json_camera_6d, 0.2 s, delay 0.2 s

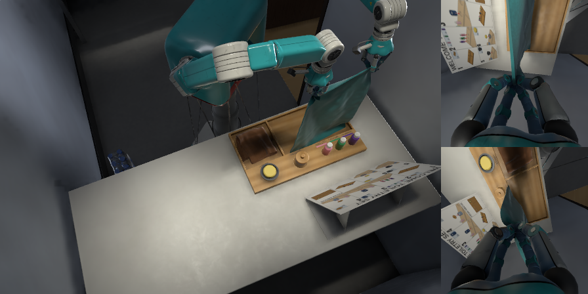R 317 -189 1101, 8 44 90, 71 -66 26, 2, tips 0 -4 124, 6 0 122, 0 11 125, -9 0 124. L 526 -273 1118, 14 60 79, -90 -25 36, 0, tips 0 9 124, 7 0 124, 0 -4 127, -7 0 124. Base. Camera 1355, -6 -44 -90
{"right": {"position": [0.317, -0.189, 1.101], "rotation": [-0.703, -0.612, 0.363, 0.707, -0.659, 0.257], "gripper": 0.002, "thumb": [0.000, -0.004, 0.124], "index": [0.006, 0.000, 0.122], "middle": [0.000, 0.011, 0.125], "ring": [-0.009, 0.000, 0.124]}, "left": {"position": [0.526, -0.273, 1.118], "rotation": [-0.415, 0.759, -0.501, -0.898, -0.255, 0.358], "gripper": 0.000, "thumb": [0.000, 0.009, 0.124], "index": [0.007, 0.000, 0.124], "middle": [0.000, -0.004, 0.127], "ring": [-0.007, 0.000, 0.124]}, "base": [0.000, 0.000, 0.000]}

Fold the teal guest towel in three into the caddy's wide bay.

{"right": {"position": [0.303, -0.212, 1.155], "rotation": [-0.747, -0.569, 0.343, 0.660, -0.697, 0.280], "gripper": 0.000, "thumb": [0.000, 0.016, 0.111], "index": [-0.017, 0.000, 0.106], "middle": [0.000, -0.018, 0.105], "ring": [0.017, 0.000, 0.105]}, "left": {"position": [0.512, -0.296, 1.174], "rotation": [-0.413, 0.758, -0.505, -0.901, -0.259, 0.348], "gripper": 0.000, "thumb": [0.000, -0.009, 0.112], "index": [-0.018, 0.000, 0.107], "middle": [0.000, 0.027, 0.107], "ring": [0.019, 0.000, 0.105]}, "base": [0.000, 0.000, -0.001]}
